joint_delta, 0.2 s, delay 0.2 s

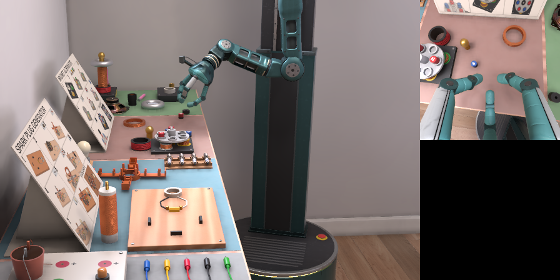R joints 79 -13 124 50 -70 96, 250 -327 909, 27 -50 -83, -95 2 -31, 32, tips 0 -24 153, 21 12 153, -21 12 152. Torso joints 720. Base. Camera 2322 259 1470, -92 -22 -31, -23 97 1

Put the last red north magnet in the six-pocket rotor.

R685490540500337402499t500500500i500500500m500500500 B500500500
